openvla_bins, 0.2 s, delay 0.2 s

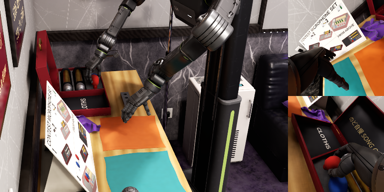R -249 -82 1916, -4 88 47, -74 29 -61, 31, tips 12 14 104, 20 58 105, 5 58 105, -8 36 47, -18 35 43. L -28 72 1422, -3 88 47, 92 -16 35, 81, tips 13 10 103, 18 -89 104, 3 -90 105, -11 -90 102, -24 -88 86. Base. Camera 911, 3 -88 -47

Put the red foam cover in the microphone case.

128 130 129 128 128 128 52 128 128 128 128 128 128 128 128 128 128 128 128 128 128 128 128 128 128 128 128 128 255 128 128 128 128 128 128 128 128 128 128 128 128 128 128 128 128 128 128
